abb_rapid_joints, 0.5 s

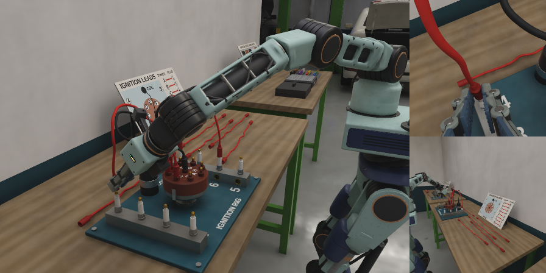R joints -65 73 -12 42 -38 56 92, 565 561 955, 70 -12 -71, -18 -98 0, 15. Torso joints 417. Base. Camera 98 1087 1328, 39 -85 -36, -91 -42 0
MoveAbsJ [-64.7,72.9,-12.5,42.3,-37.9,56.2,91.9], vmax, fine, tool0;
g_MoveTo 14.9;
Set_torso [416.9];
Set_base [0.0,0.0,0.0];

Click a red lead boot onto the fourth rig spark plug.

MoveAbsJ [-64.5,76.2,-12.7,40.0,-37.8,55.5,92.6], vmax, fine, tool0;
g_MoveTo 0.0;
Set_base [0.1,-0.1,0.0];
